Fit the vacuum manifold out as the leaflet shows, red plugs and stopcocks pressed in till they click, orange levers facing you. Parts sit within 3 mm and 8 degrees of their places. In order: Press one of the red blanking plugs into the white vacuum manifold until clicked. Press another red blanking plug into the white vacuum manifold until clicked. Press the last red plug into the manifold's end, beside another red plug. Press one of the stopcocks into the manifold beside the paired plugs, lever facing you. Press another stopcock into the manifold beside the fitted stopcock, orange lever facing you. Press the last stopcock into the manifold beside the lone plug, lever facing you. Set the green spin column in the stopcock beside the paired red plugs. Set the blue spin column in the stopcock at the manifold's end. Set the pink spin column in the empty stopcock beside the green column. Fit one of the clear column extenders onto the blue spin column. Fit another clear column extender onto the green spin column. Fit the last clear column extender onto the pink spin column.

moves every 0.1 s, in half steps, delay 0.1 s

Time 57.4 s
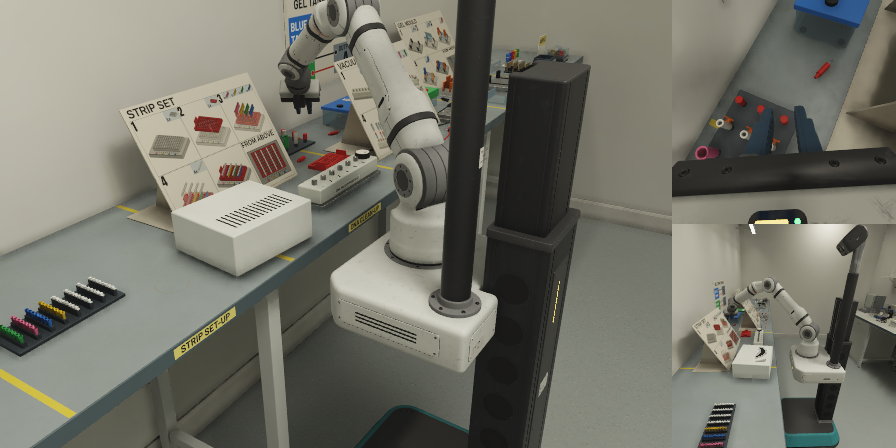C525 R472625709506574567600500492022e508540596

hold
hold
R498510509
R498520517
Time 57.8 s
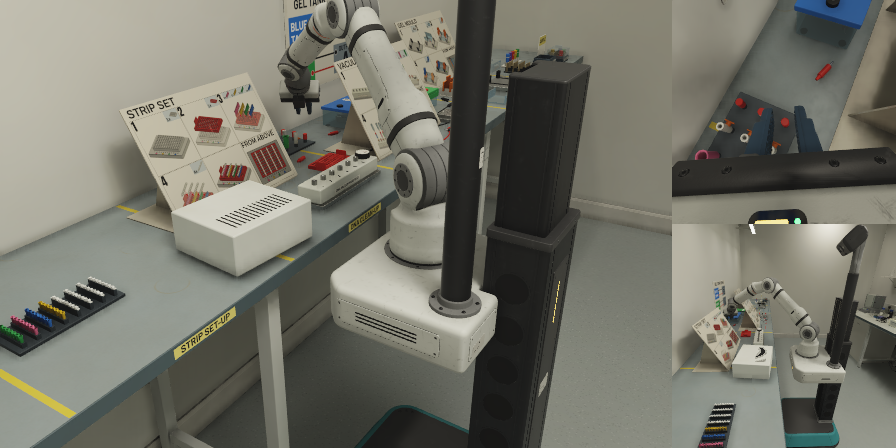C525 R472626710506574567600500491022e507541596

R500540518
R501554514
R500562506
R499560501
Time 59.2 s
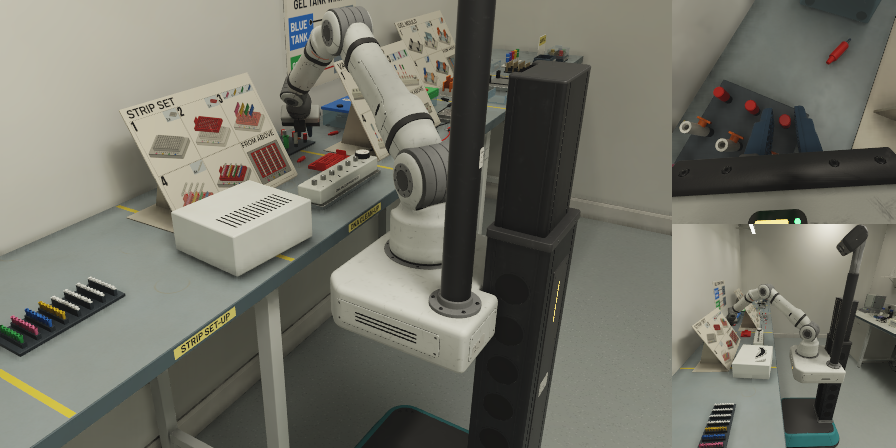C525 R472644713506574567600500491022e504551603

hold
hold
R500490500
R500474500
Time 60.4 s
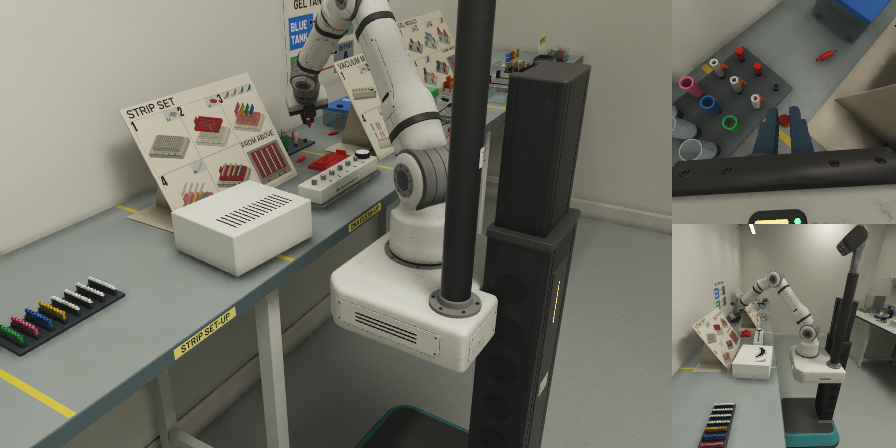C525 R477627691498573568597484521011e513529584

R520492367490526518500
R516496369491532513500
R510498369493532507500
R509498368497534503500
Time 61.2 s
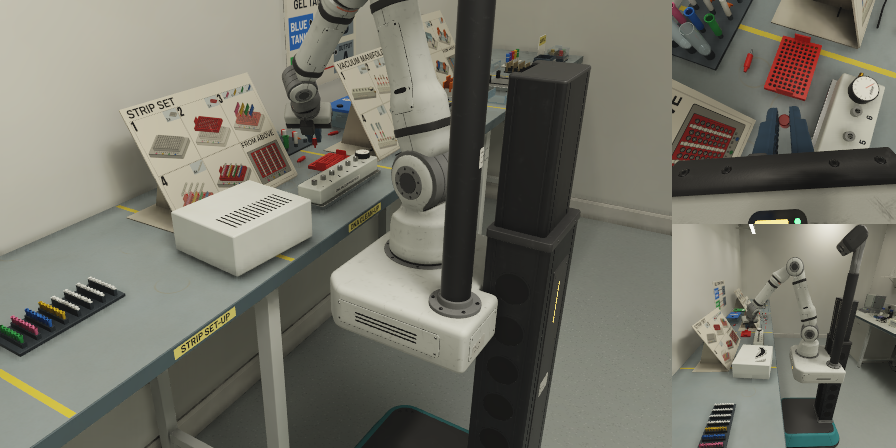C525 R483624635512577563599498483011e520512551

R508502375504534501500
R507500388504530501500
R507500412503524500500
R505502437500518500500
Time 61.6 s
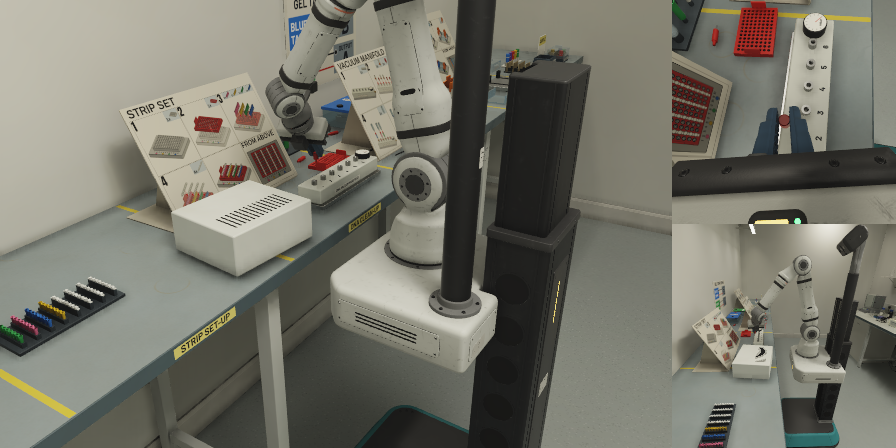C525 R485624609526575561592500461011e521509541

R501502463500512500500
hold
R500500497
hold
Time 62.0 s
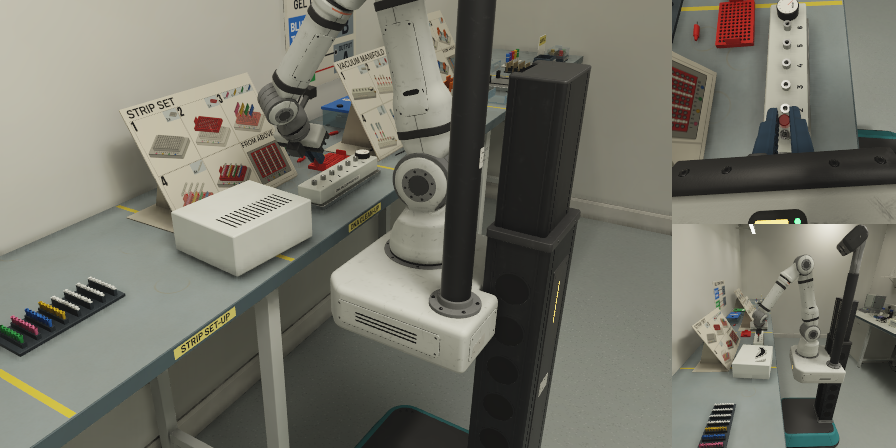C525 R485624600531574559588500453011e521509539

hold
R506504514
R514508526
R517512529
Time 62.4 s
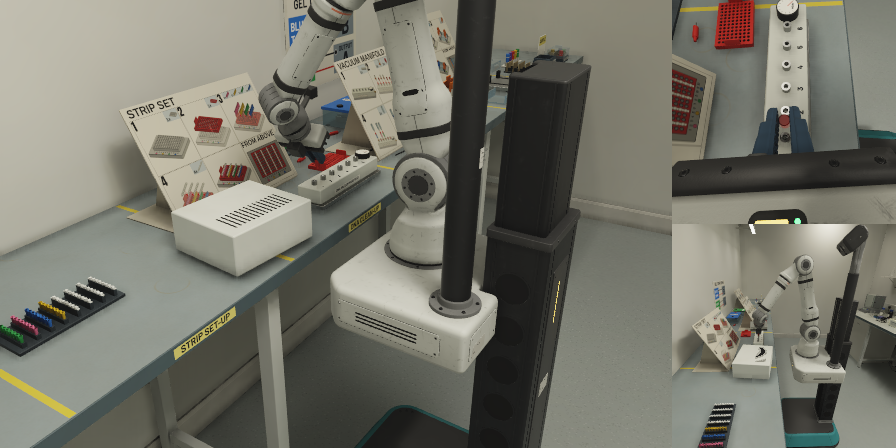C525 R486625602532574559588500453011e521509539

R512514519
R508514512
R505516507
R502516504
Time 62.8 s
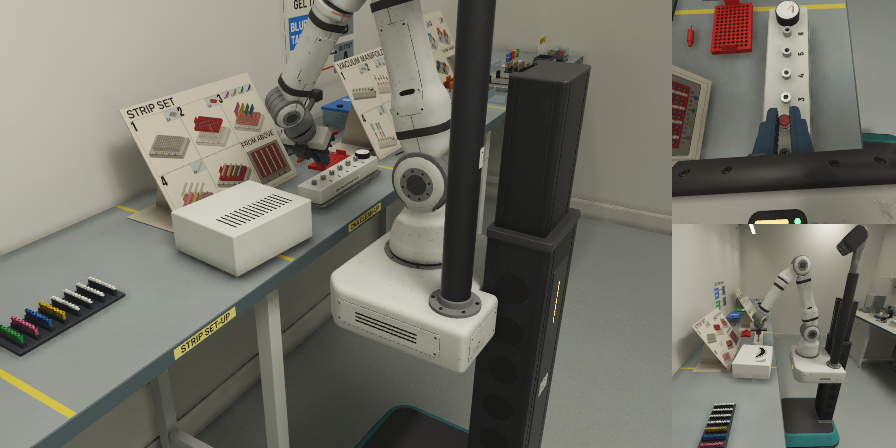C525 R489628606532574559588500453011e519510542

R500516500
R500516500
R500514500
R500510500
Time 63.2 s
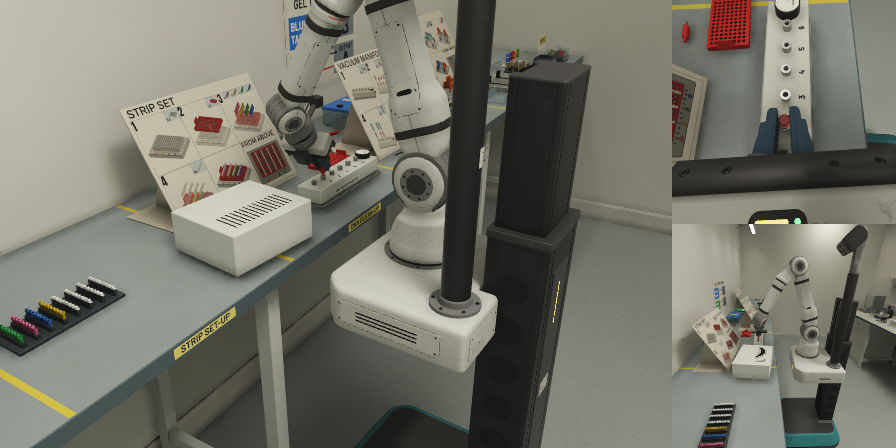C525 R489631606532574559588500453011e516511544

R501508499
hold
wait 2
R500504497
R500510497
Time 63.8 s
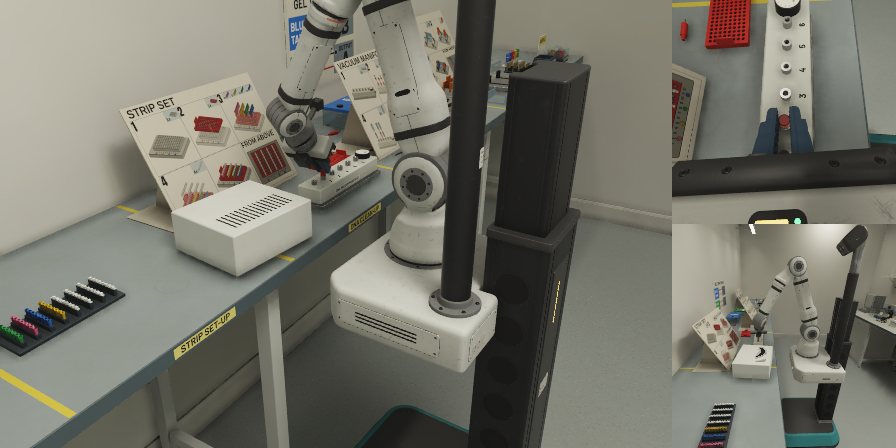C525 R489632606531574560588500453011e515512545

R500514497
R500520497
R501524499
R501528499
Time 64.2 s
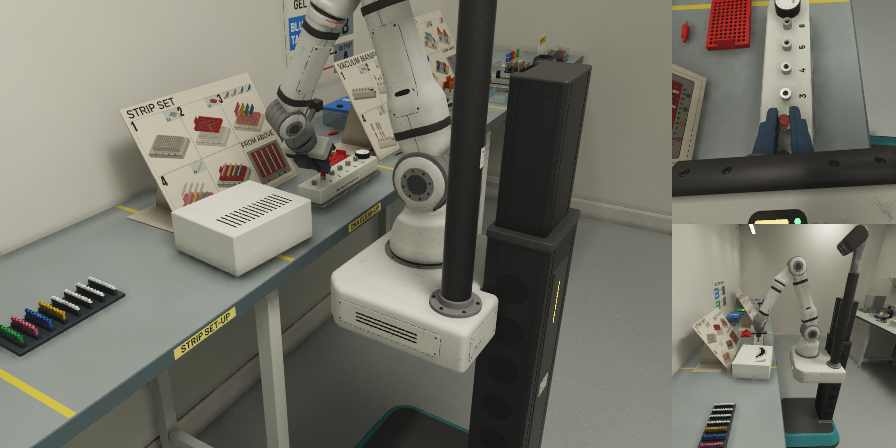C525 R489633606532572561588501453011e514512545

R501528499493500502500
hold
hold
R500518497
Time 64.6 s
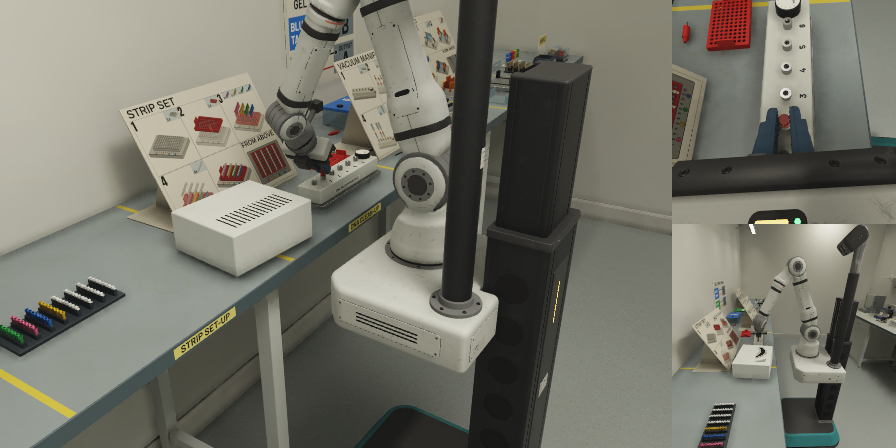C525 R489633607532572562588501453012e513512545

R500512497
R500506497
R500500497
R500498497
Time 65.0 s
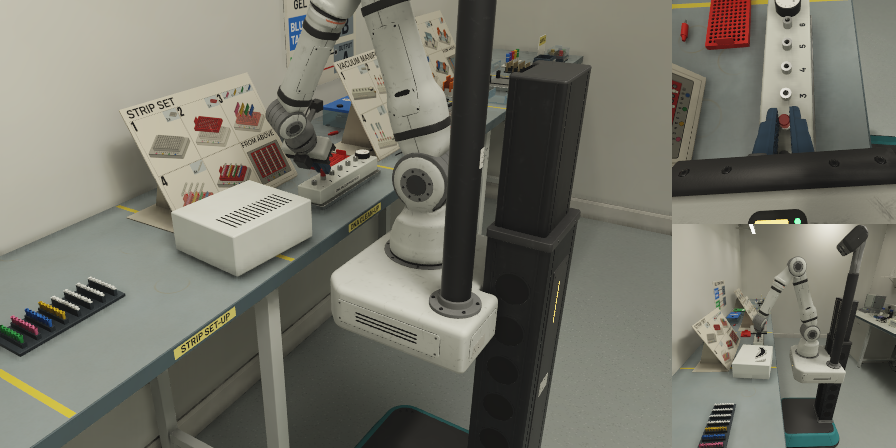C525 R489633607532573560588500453012e514512545

hold
hold
R500500500500500500500
hold
hold
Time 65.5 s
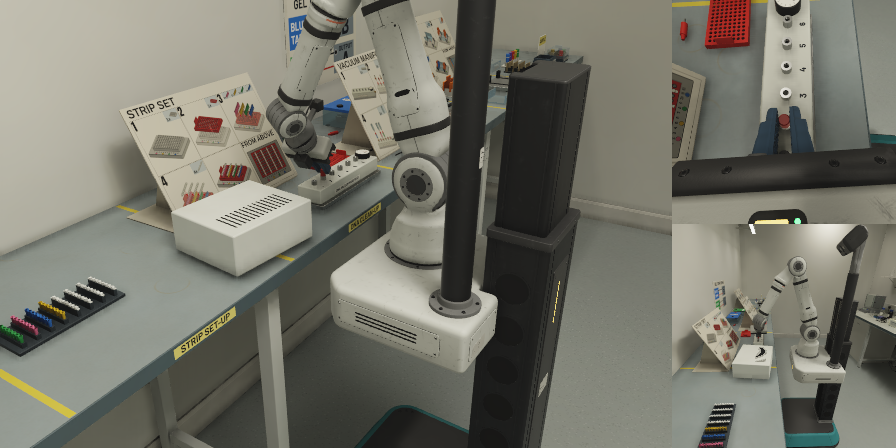C525 R489633607531574560588500453012e515512545

hold
R500500500500500500510
hold
hold
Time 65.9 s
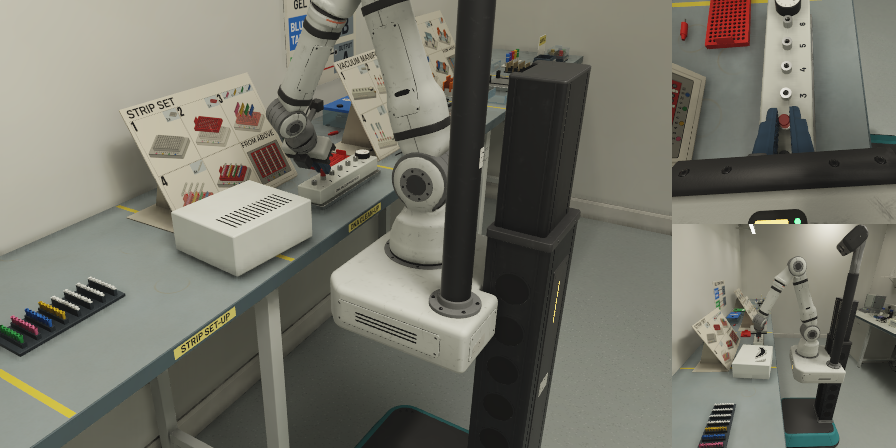C525 R489633607531574560588501453013e514512545

hold
R501494499
R501478499
R500466503499500501500
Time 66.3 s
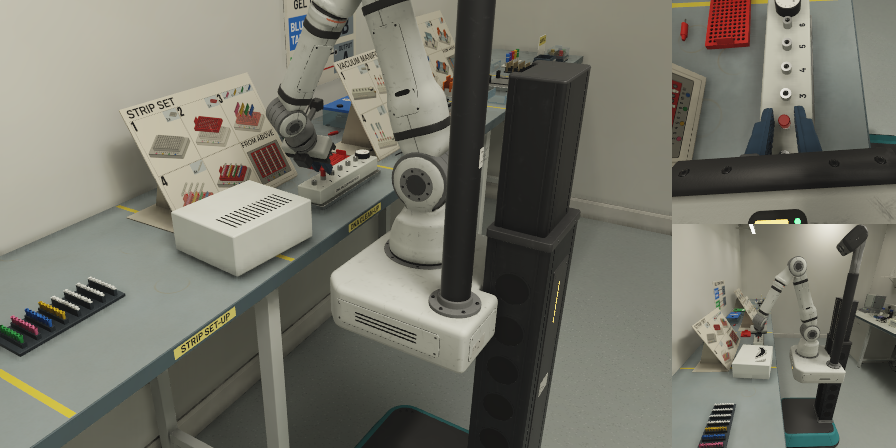C525 R489632606531574560588500453022e515512545

R498470514499498501500
R496480537499496499500
R494492570499490499500
R492496598499486499500
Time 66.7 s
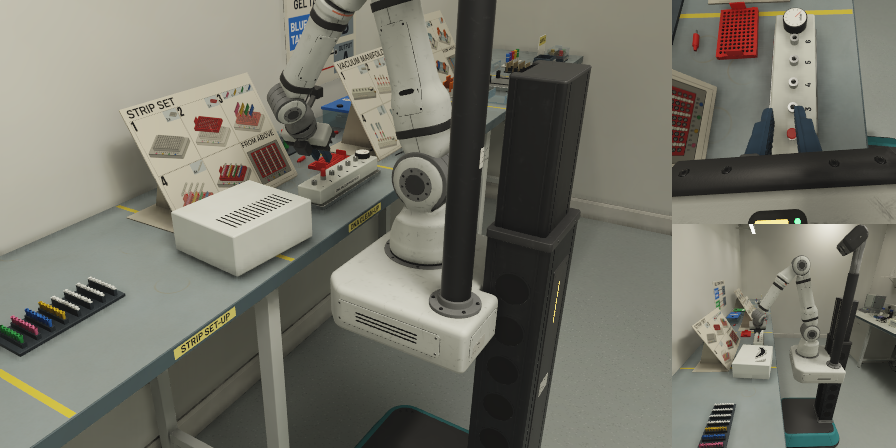C525 R488626612530574560589500455022e520510543

R493500618499482499500
R491500629499482501500
R490500634497480503500
R487500634497480503500
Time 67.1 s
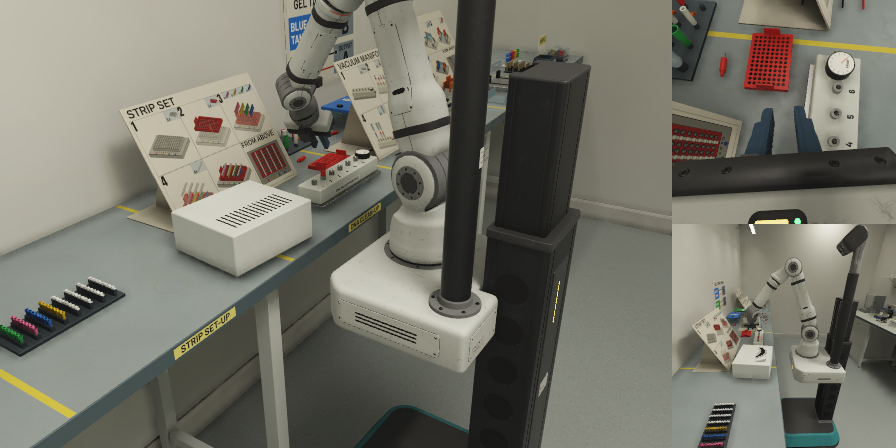C525 R487626638522576561594499467022e517513553

R487500634499478504500
R486502635502478504500
R484502634503480506500
R477506633503482506500
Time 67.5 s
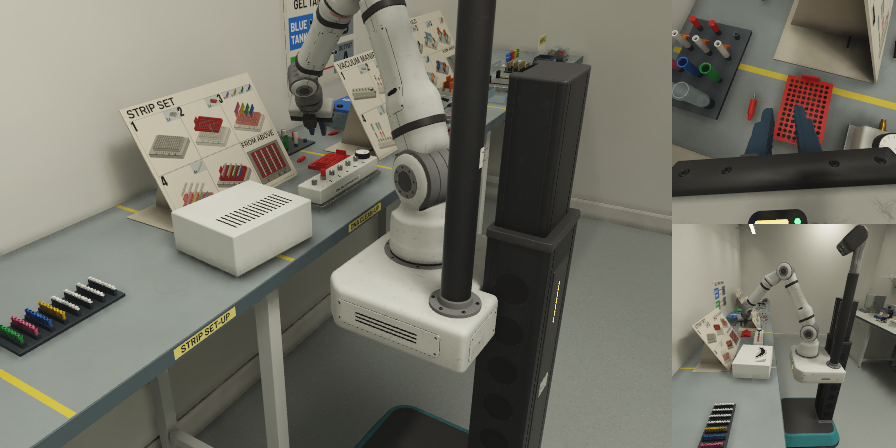C525 R484627666511577563598502481022e515519568

R467510632504484504500
R457512631506488503500
R447514625507492498500
R441516616508496497500
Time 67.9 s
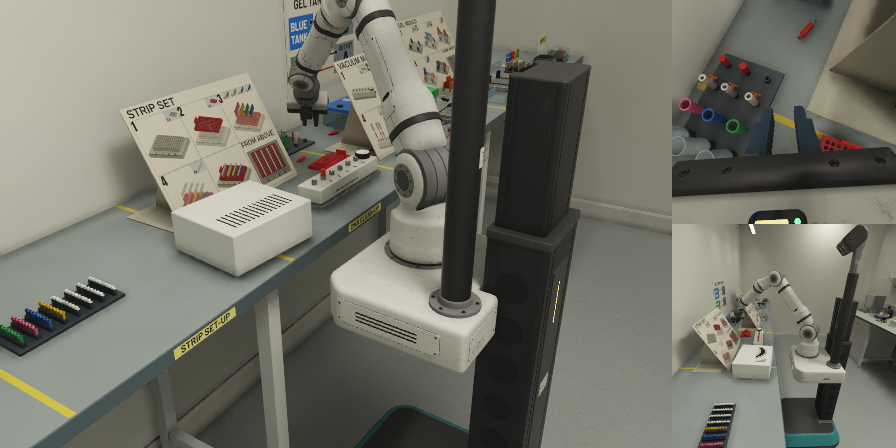C525 R477629694503576565600504491022e512530585

R440518602507500495500
R446518584504502496500
R459516557503502497500
R473512533
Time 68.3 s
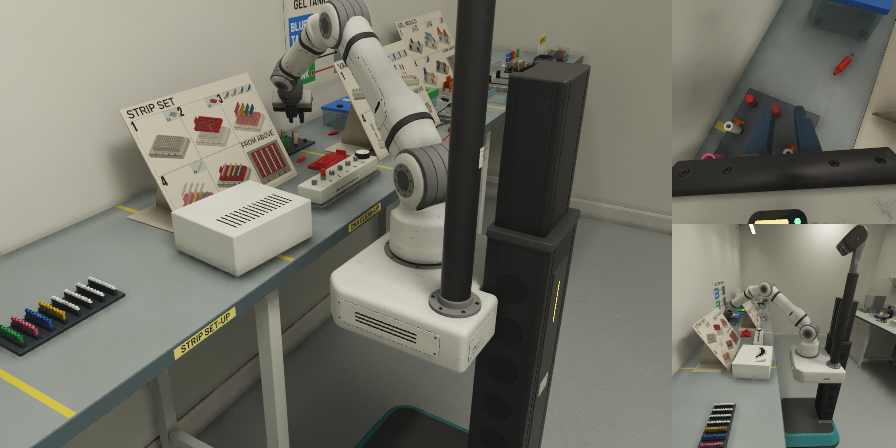C525 R465633713505574567600501491022e503547599

R488504513501500499500
hold
hold
hold
R500510508
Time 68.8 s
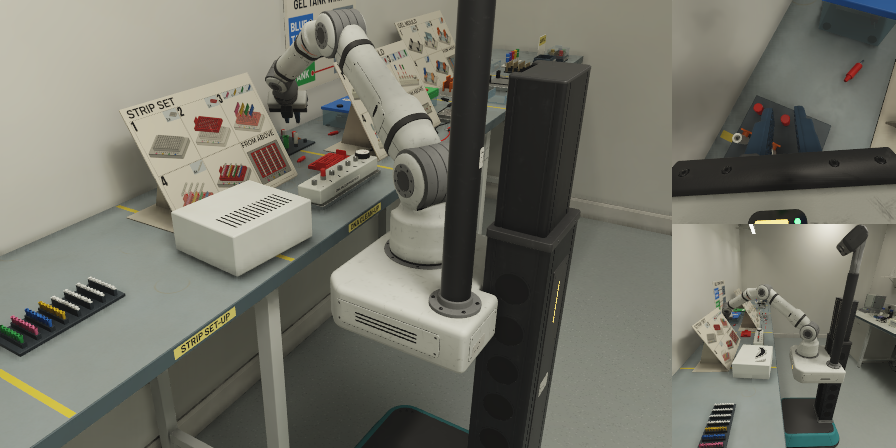C525 R463634716506573568600500491022e501552602

R502520515
R502534515
R500540508
R500538503
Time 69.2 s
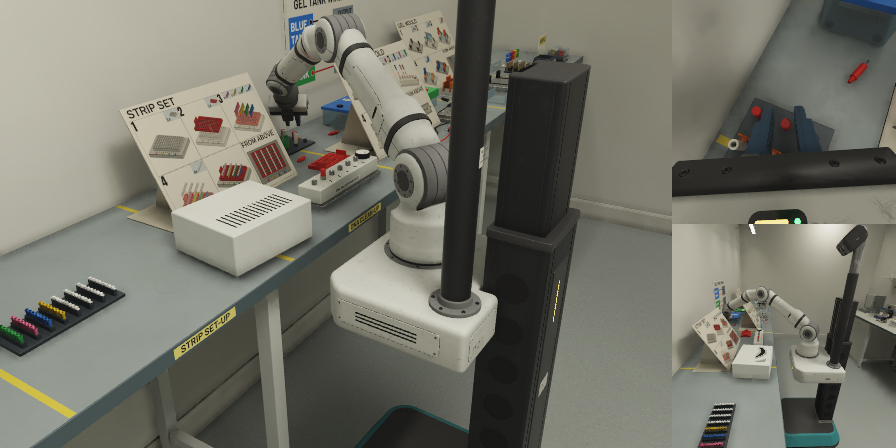C525 R463638719506573568600500491022e500556604

R500528500
R500514500
hold
hold
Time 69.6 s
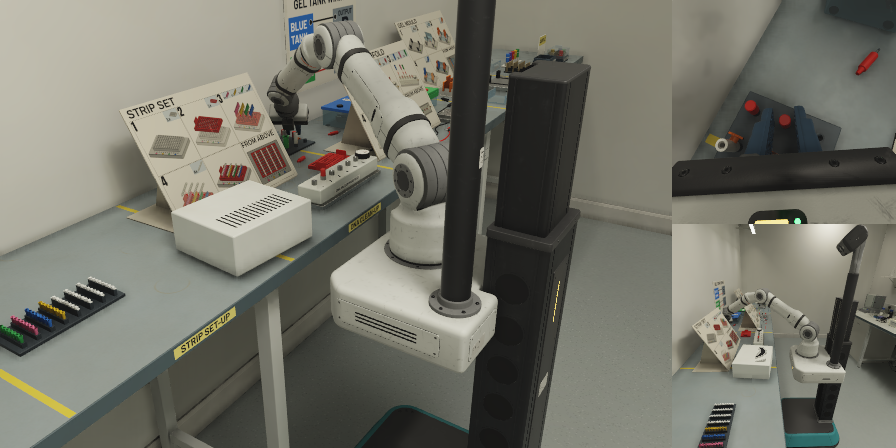C525 R463644719506573568600500491022e500559606

hold
R501500499500500500478
hold
hold
R500498500
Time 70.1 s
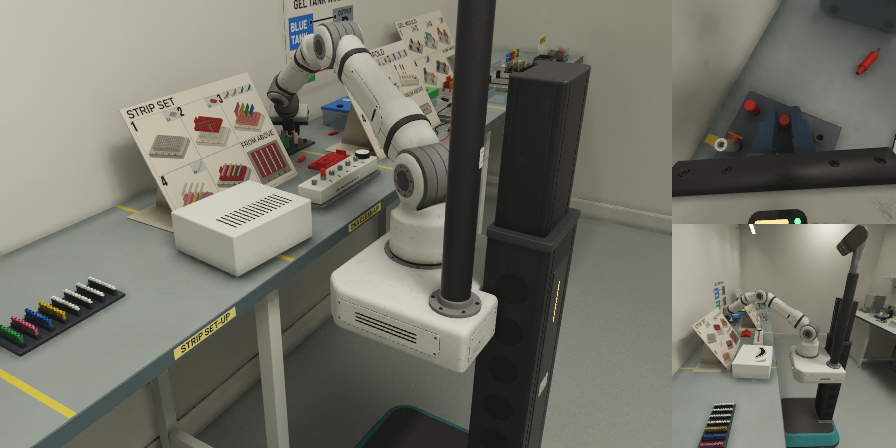C525 R463644719506573568600500491012e500559606

hold
hold
R500490500
R500472500
R504456493
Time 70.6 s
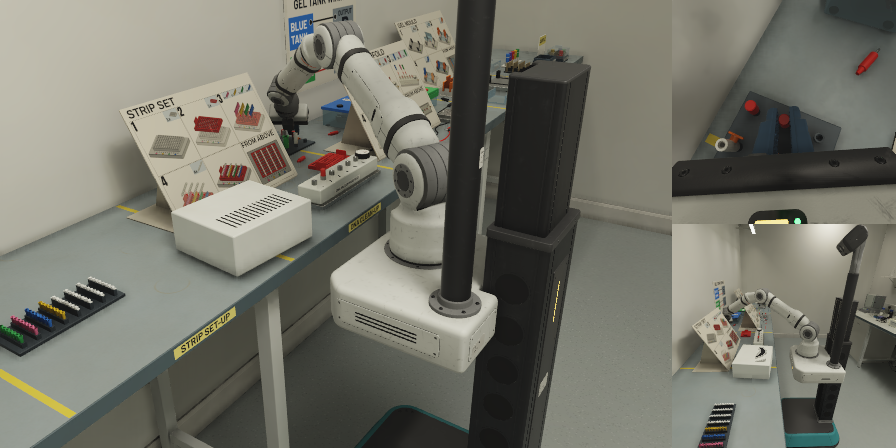C525 R463644719506573568600500491011e500559606

R513450479500500503500
R527450455497502503500
R544448427496502504500
R553454402496502504500
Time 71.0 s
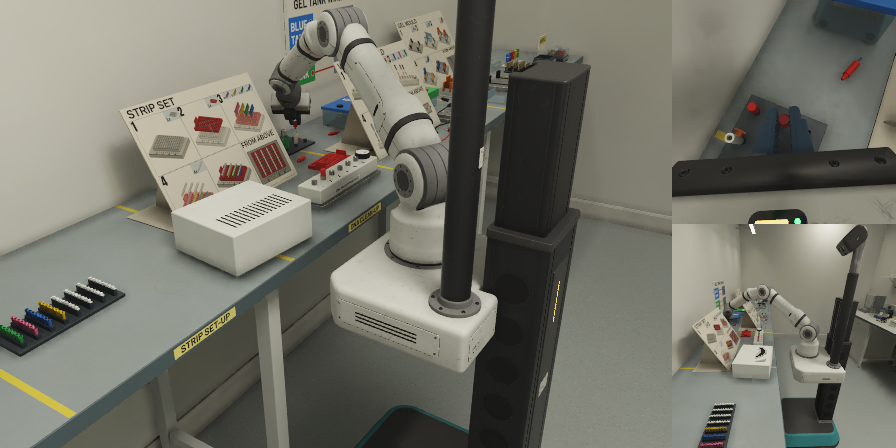C525 R466634714506573568600501491011e503549601

R558468388494504503500
R555482380494508500500
R550492376496510499500
R549496374497512497500
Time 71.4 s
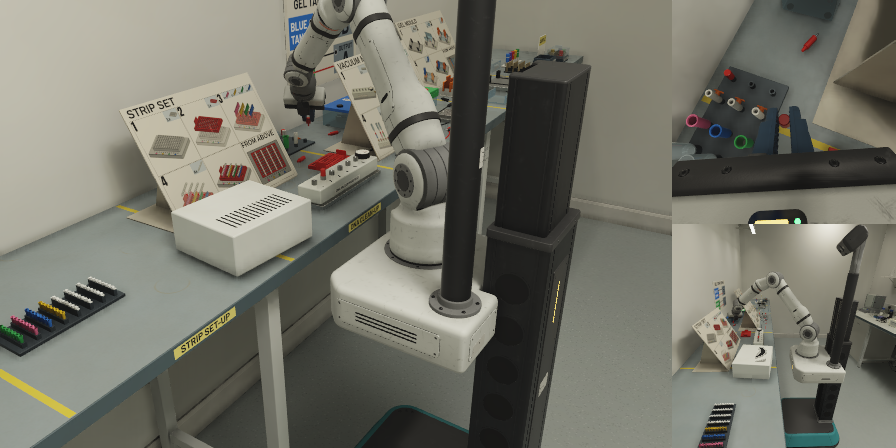C525 R477626692506575566599503488011e511530585

R549498374497514494500
R547498373498516493500
R544498373501516496500
R544498373501514499500
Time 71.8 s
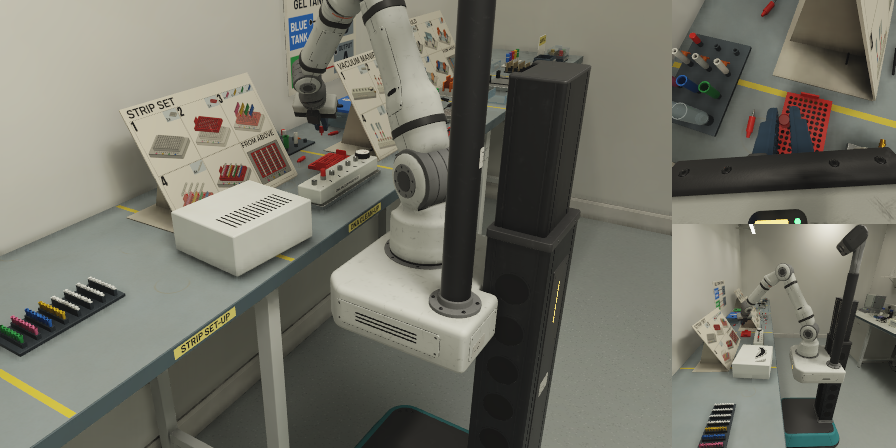C525 R488625666514575564598500478011e516519569

R546500374501514499500
R545500382501514499500
R540500393501512499500
R532500413501508499500
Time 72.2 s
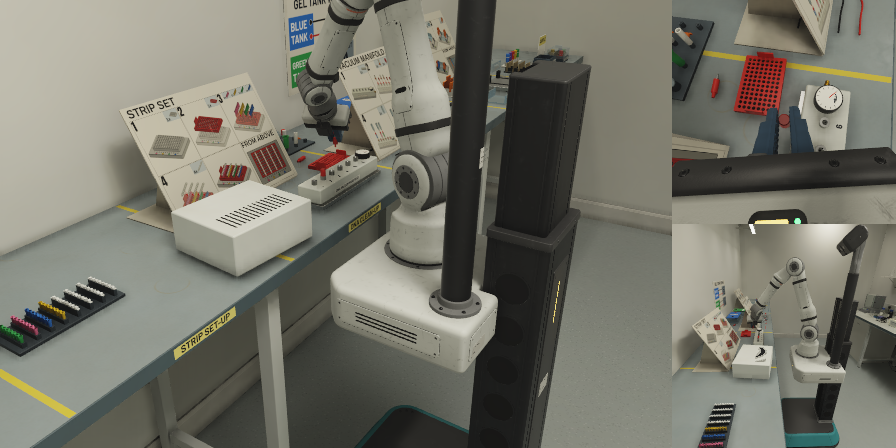C525 R497625639521574564595500469011e523511553

R522502439500506500500
R511502467500504500500
R504500487
hold
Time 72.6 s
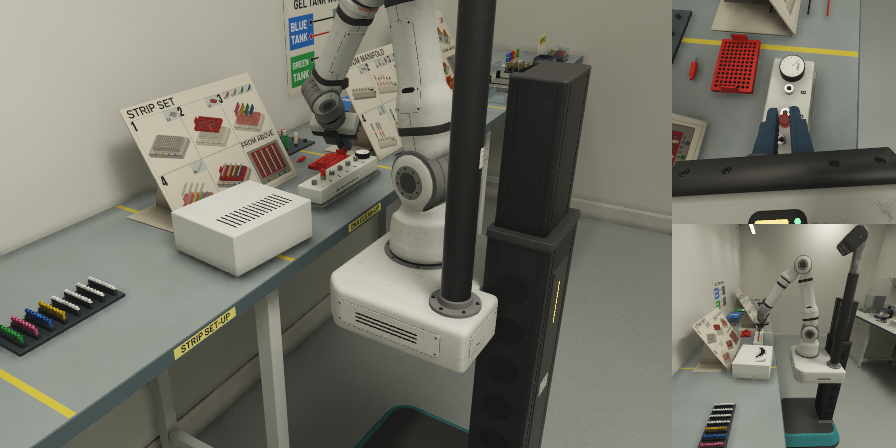C525 R503625625524573564593501464011e527509544

R500500500
hold
R502502507
R505506521
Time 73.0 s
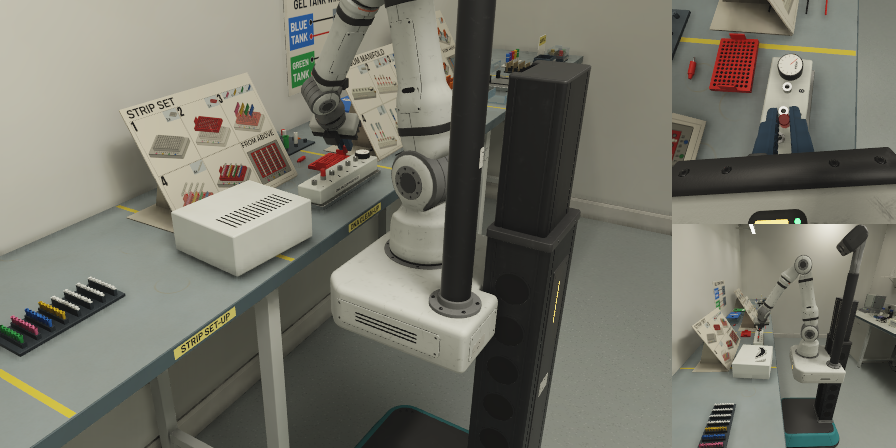C525 R503625625524573564593500464011e527509544

R507510528
R505510524
R504510514
R503512508
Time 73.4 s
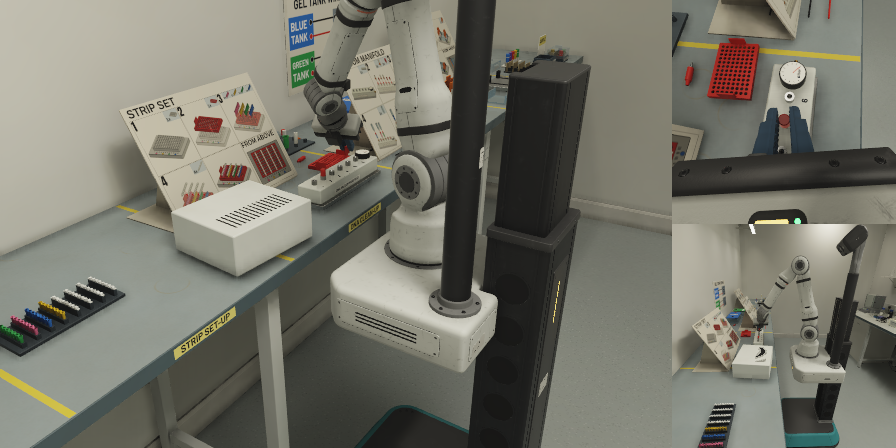C525 R504627630524573564593500464011e526510548

R500516506
R500516503
R500514500
R501514499
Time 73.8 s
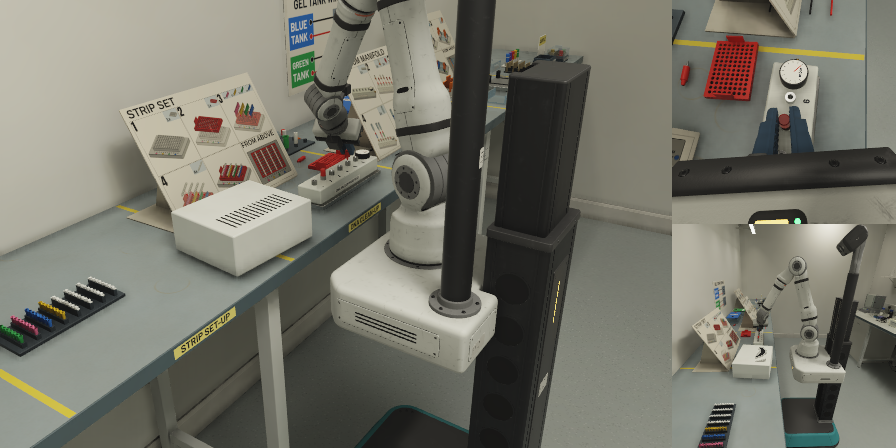C525 R504630631524573564593500464011e524511551

R500512500
R500510500
hold
hold
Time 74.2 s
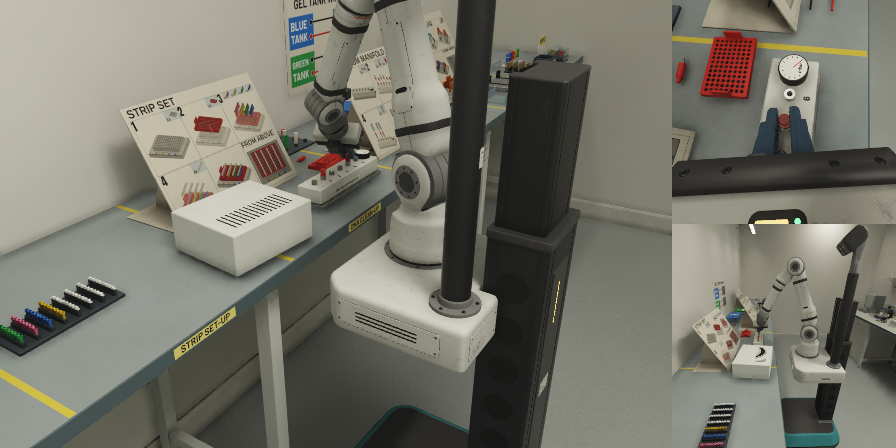C525 R504633631524573564593500464011e522512553

R500500500
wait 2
R500504500
R500510500
R500516500
R501522499
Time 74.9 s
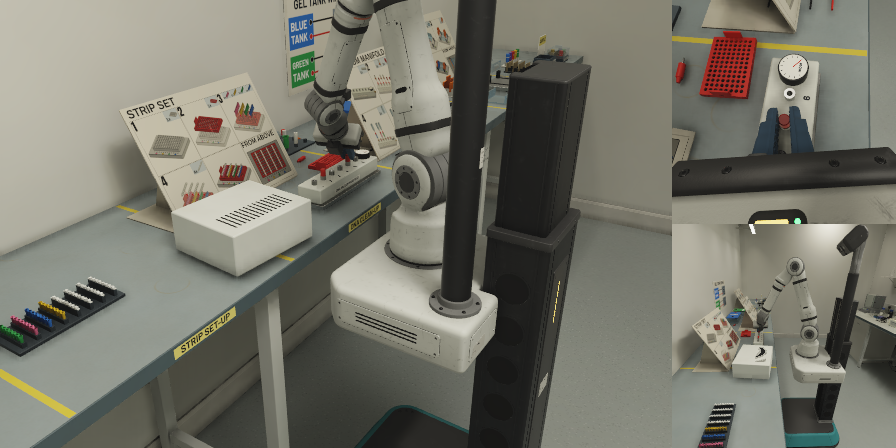C525 R504633631524572565593501464011e521512554

R501526499
R501530499
R500530500
hold
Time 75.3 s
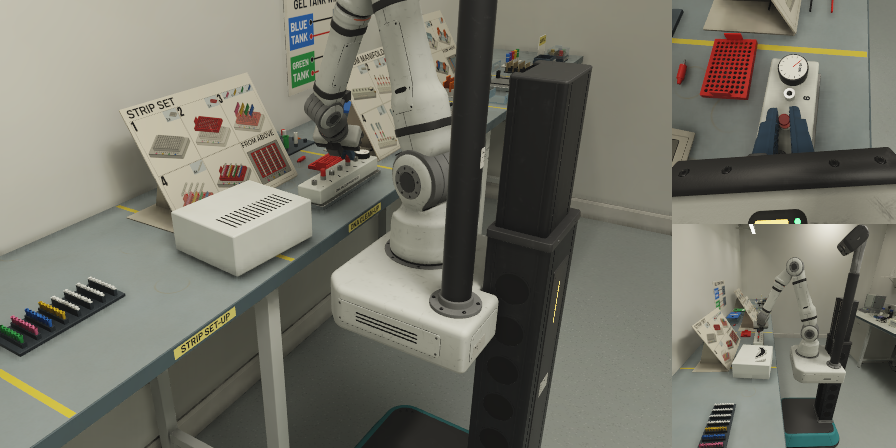C525 R504633631525571566593501464011e521512554

R500522500
R500514500
R500506500
R500500500
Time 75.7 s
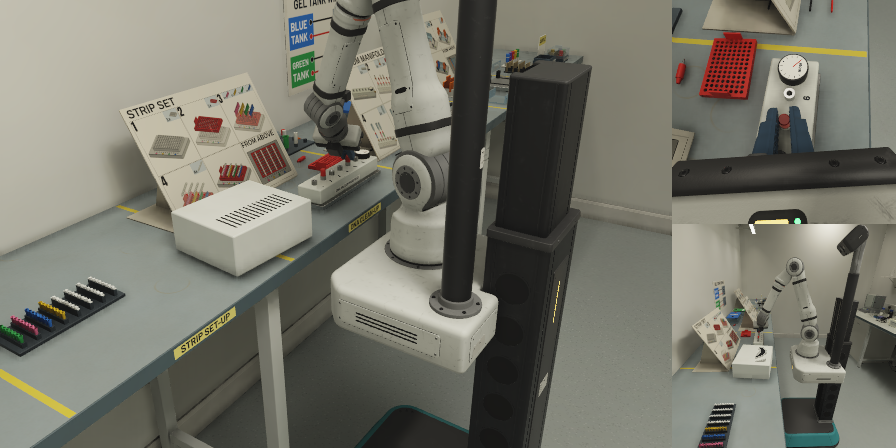C525 R504633631525571565593500464011e521512554

R500498500
hold
hold
R500498500500500500511
hold
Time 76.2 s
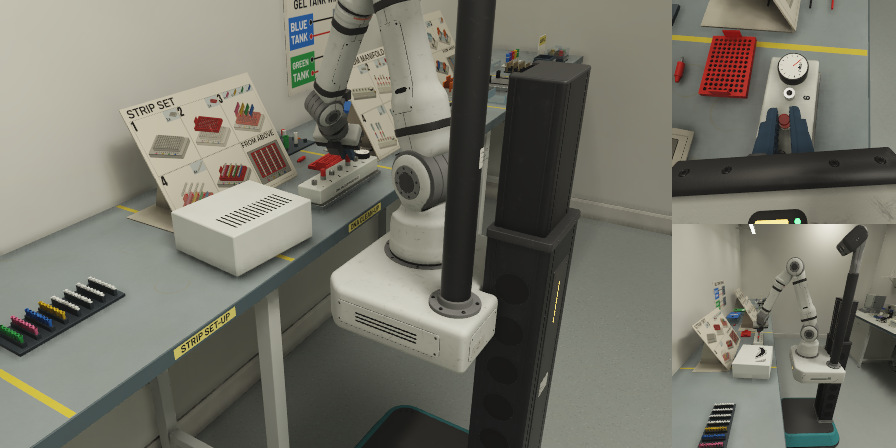C525 R504633631524573564593500464011e522512554

hold
hold
R499498499
R500484500
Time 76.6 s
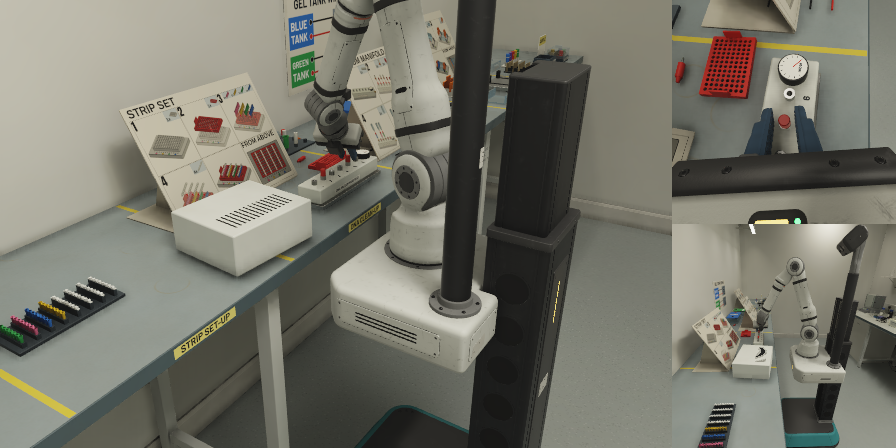C525 R504633631524573564593500464022e522512553

R499470501
R494468513
R486478530499496501500
R475490561497494500500
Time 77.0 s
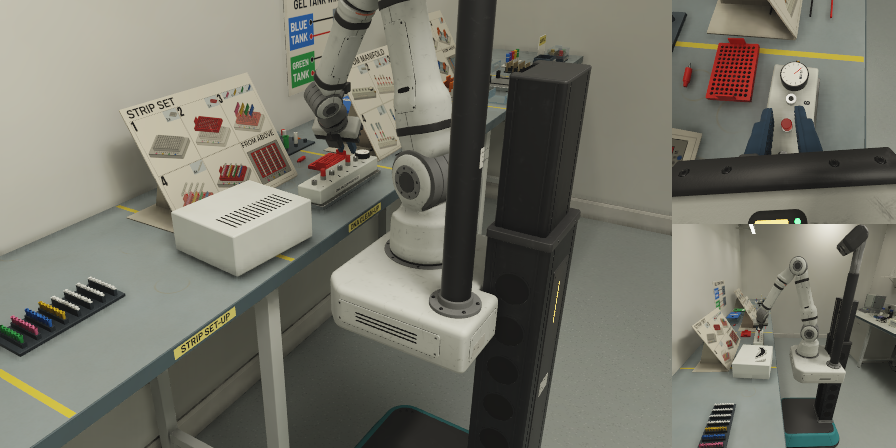C525 R504628632524573564593500464022e524511550

R464496588496490499500
R452502610496486499500
R447502622496484502500
R446502626496484504500
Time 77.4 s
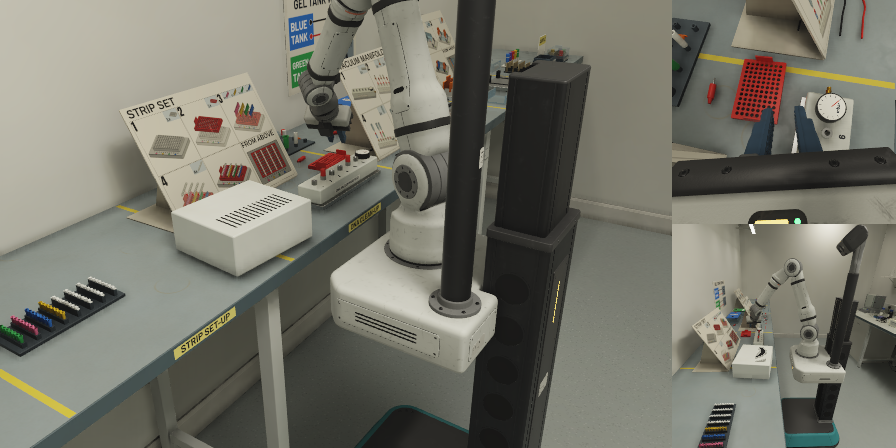C525 R496627649520575563596499471022e520514560

R444502628497482506500
R444502628500482506500
R444502628502482507500
R440504626505484507500
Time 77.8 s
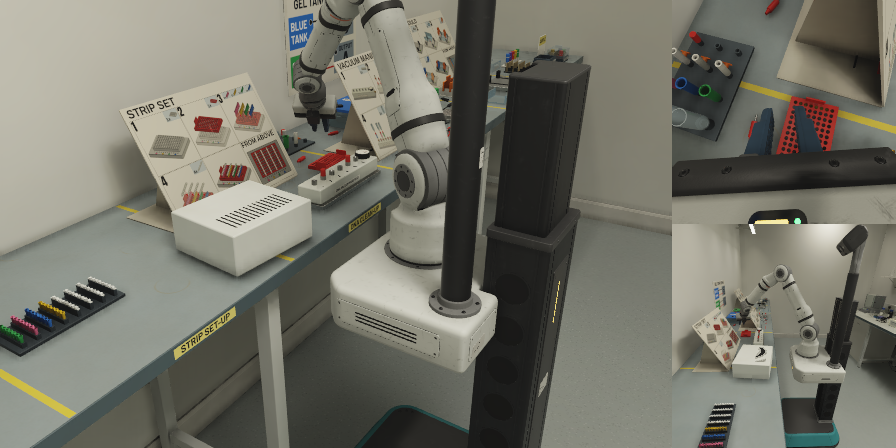C525 R484627676510577563598501483022e514523576

R436506625506488505500
R427510620506490500500
R421512612506492497500
R421518596504496496500
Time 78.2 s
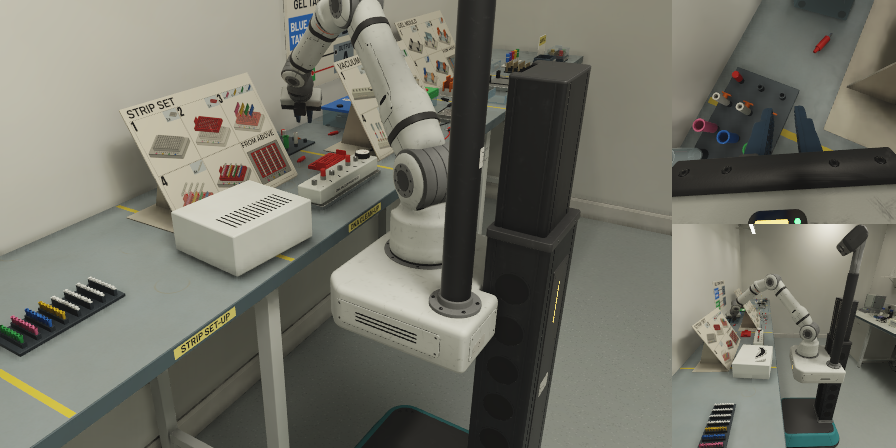C525 R471629702502576565600504492022e508538593

R429520582504498493500
R448520561
R465516539
R484506518
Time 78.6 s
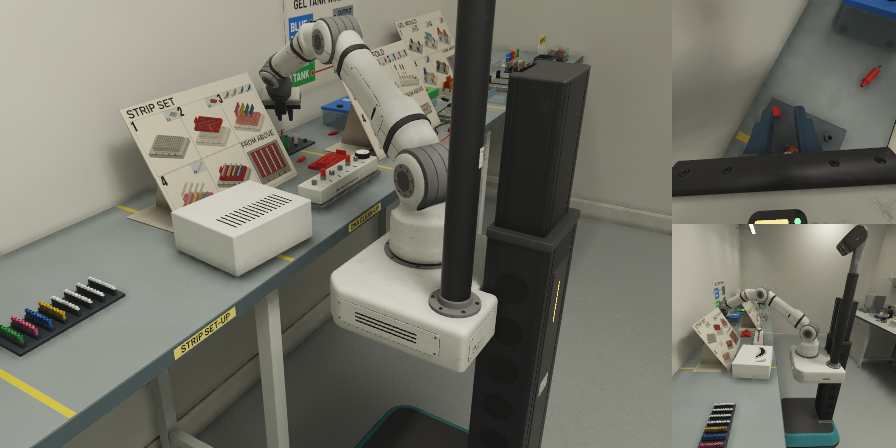C525 R456633720503575566600500495022e498558605

R493502505
hold
hold
R500506508
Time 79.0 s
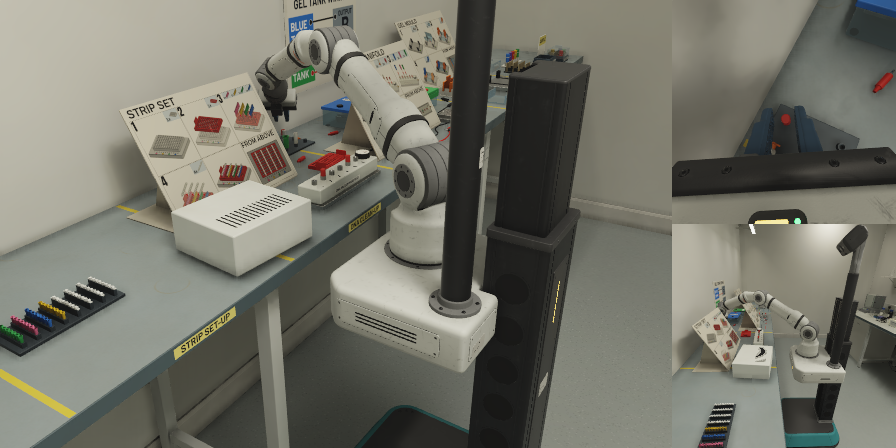C525 R454634722503575567600500495022e497562606

R502516515
R502532515
R500540508501500499500
R499536501
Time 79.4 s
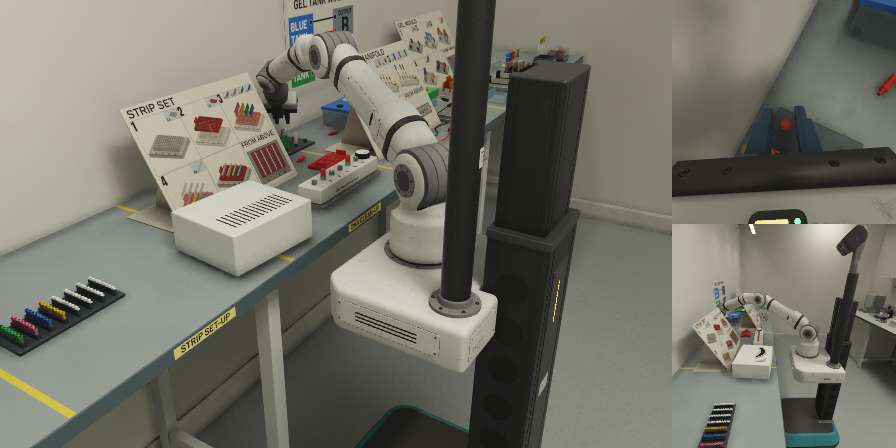C525 R454638724503575567600501495022e497566608

R499528499
R500514500
hold
hold
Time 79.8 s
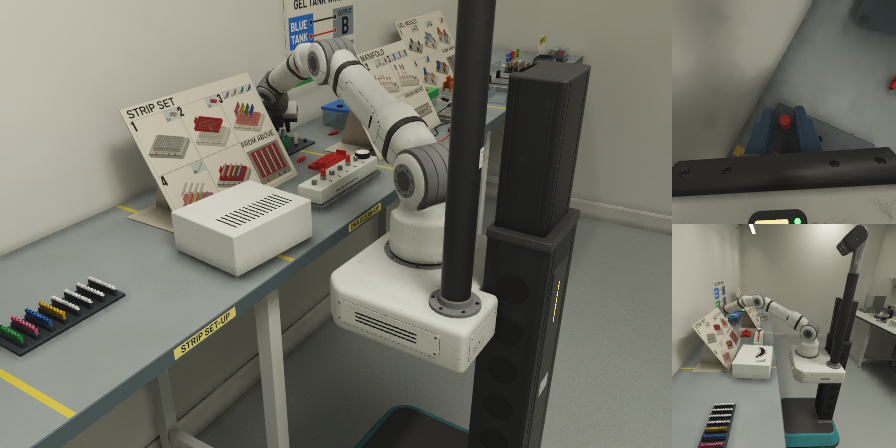C525 R454644725504574567600500495022e496569609

hold
R501498499500500500478
hold
R500500500
hold
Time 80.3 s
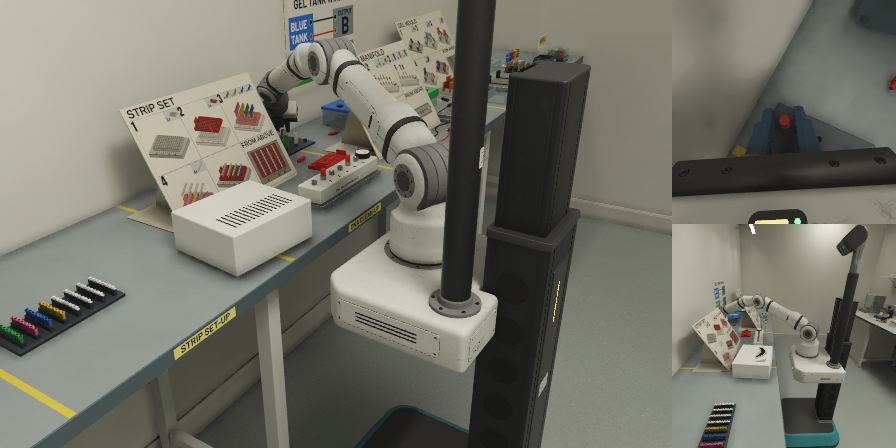C525 R454644725504574567600500495016e496569609

hold
hold
R500490500
R500474500
R507456493
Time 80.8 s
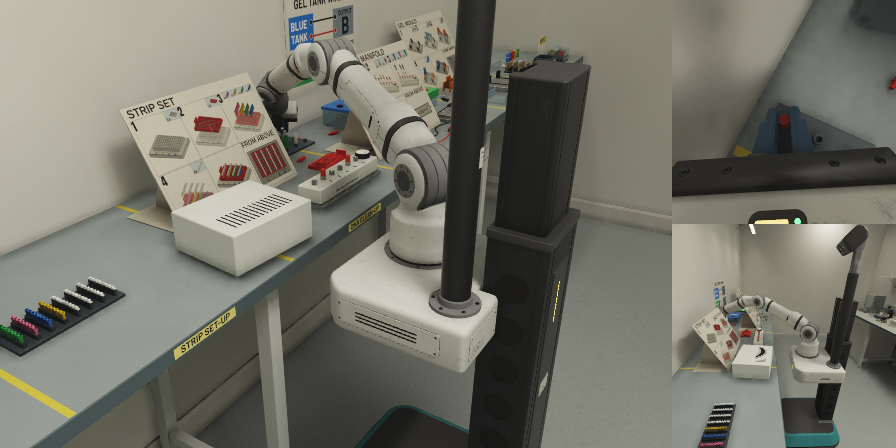C525 R454644725504574567600500495012e496568609

R517448481499502501500
R533446457497502503500
R553448429494504503500
R567452407494506503500
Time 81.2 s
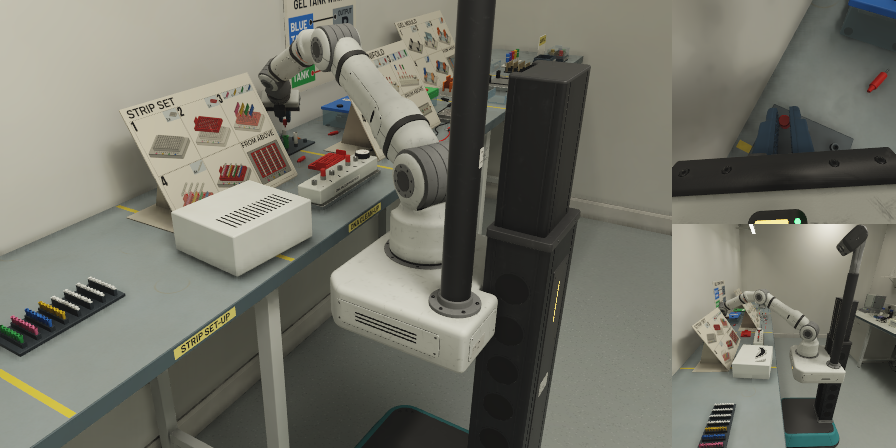C525 R457634720503575567600501494012e499558605

R575464396496506504500
R575480387496506502500
R572490382496508499500
R566494379496512496500
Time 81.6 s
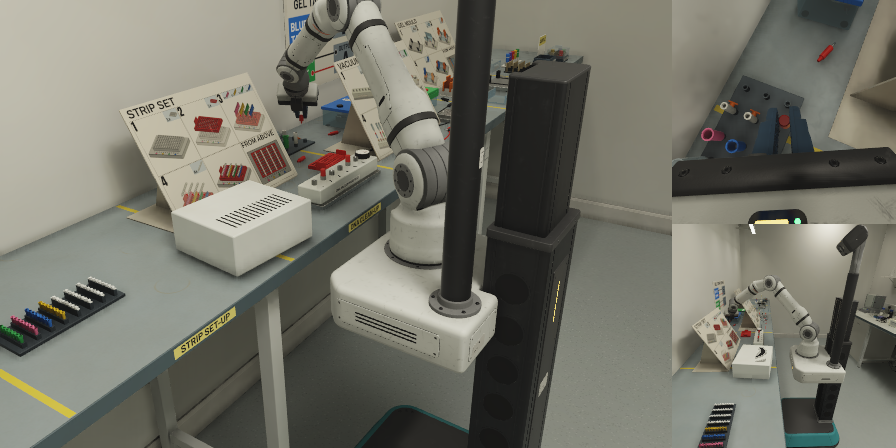C525 R473626699504576565599503490012e509535590

R563496376497516494500
R563498376500518494500
R564500378501518496500
R564500378500518497500
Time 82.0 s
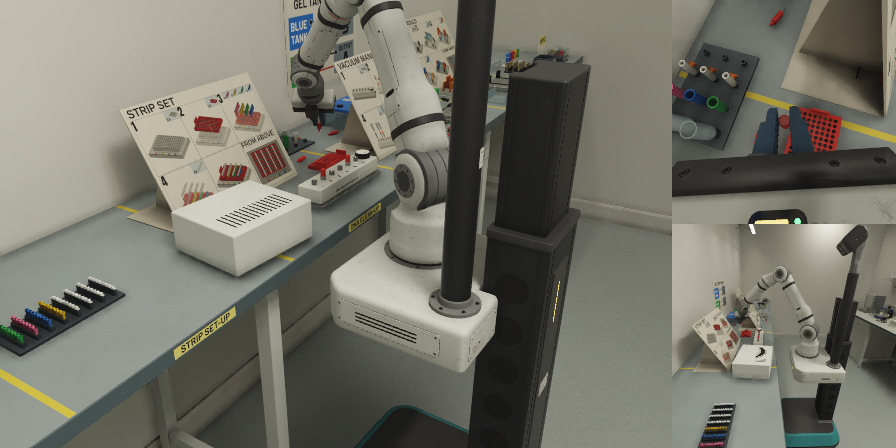C525 R486624673513576563598500480012e516521573

R564500378500520500500
R562500383501518499500
R557502395501516499500
R545502417501514499500
